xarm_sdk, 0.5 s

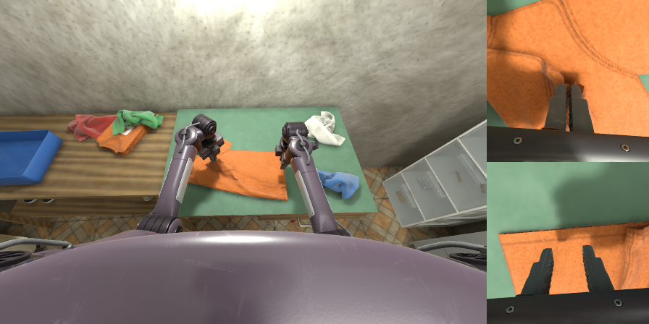R 509 -170 56, 0 0 -100, -100 2 0, 32. L 532 132 60, 0 0 -100, 72 -69 0, 4. Base. Head 0 60. Camera 122 0 741, 50 0 -87, 0 -100 0
right.set_servo_cartesian([509.0, -170.2, 56.1, 179.9, 0.0, -91.3])
right.set_gripper_position(250)
left.set_servo_cartesian([531.6, 131.8, 59.7, 179.9, 0.0, 46.2])
left.set_gripper_position(27)
base.move(0.0, 0.0, 0.0)
head.move(0.0, 60.0)

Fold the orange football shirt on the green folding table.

right.set_servo_cartesian([509.1, -170.1, 56.1, 179.9, 0.0, -91.3])
left.set_servo_cartesian([484.6, 151.9, 89.1, 180.0, 0.0, 50.5])
left.set_gripper_position(5)
